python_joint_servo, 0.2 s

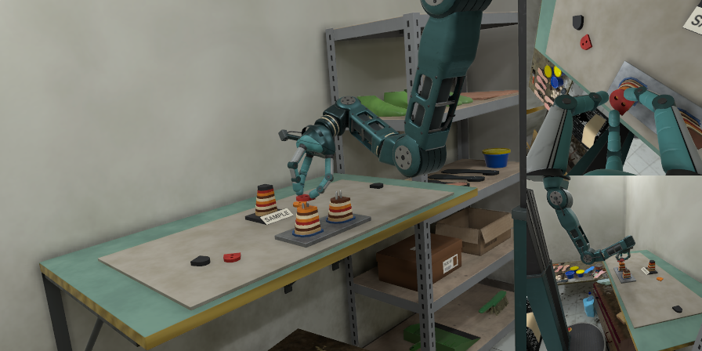R joints 13 14 103 77 -109 112, 445 91 128, 2 50 -87, -3 -87 -50, 31, tips 0 -19 150, 23 13 153, -23 13 153. Torso joints 792. Base. Camera -428 905 409, 77 -61 -20, -64 -76 -11
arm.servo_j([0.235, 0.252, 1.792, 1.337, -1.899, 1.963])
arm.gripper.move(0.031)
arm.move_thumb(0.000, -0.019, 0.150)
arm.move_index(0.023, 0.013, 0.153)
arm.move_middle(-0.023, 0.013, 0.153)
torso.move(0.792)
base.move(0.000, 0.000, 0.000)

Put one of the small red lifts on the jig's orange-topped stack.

arm.servo_j([0.227, 0.274, 1.756, 1.336, -1.927, 1.955])
arm.gripper.move(0.016)
arm.move_index(0.013, 0.008, 0.150)
arm.move_middle(-0.014, 0.008, 0.150)
base.move(0.000, 0.000, -0.001)
